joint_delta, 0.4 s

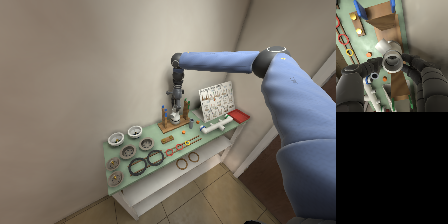R joints 102 31 -104 88 -82 11 142, 858 -180 182, 0 1 -100, 100 7 1, 43, tips 0 -33 177, 15 33 178, -15 33 178. Torso joints 728. Base. Head -8 38. Camera 144 -17 716, 78 -10 -62, -13 -99 0

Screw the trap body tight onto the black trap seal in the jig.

R515495472502516512420509t500495500i500504500m500505500 B500500500 E501500
